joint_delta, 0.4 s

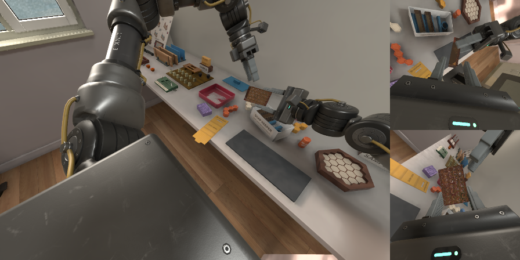R joints 84 4 -84 81 -21 3 -162, 576 232 209, 14 95 -27, 47 18 86, 53. L joints 129 48 -119 88 -58 50 -71, 565 296 270, 6 -60 -80, -59 -67 46, 42. Torso joints 677. Base. Camera 101 61 521, 42 51 -75, 77 -64 0

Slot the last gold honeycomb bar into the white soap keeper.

R501501499498500506501495 L495501504506504494505500 B500500500
